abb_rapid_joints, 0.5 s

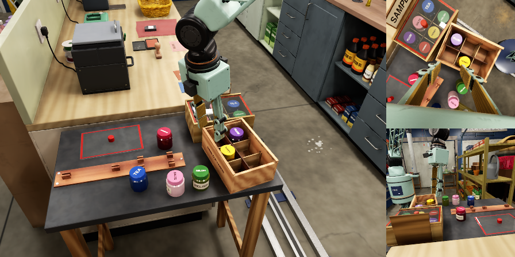R joints -42 46 91 -13 46 116, 689 526 146, 8 -15 -99, -90 -43 -1, 68. Torso joints 164. Base. Camera 7 737 740, 75 -17 -64, -22 -98 0
MoveAbsJ [-42.3,46.0,90.6,-13.0,46.4,116.2], vmax, fine, tool0;
g_MoveTo 67.9;
Set_torso [164.0];
Set_base [0.0,0.0,0.0];

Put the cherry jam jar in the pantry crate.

MoveAbsJ [-41.5,55.7,70.0,-3.1,55.4,125.2], vmax, fine, tool0;
Set_base [0.0,-0.1,0.0];
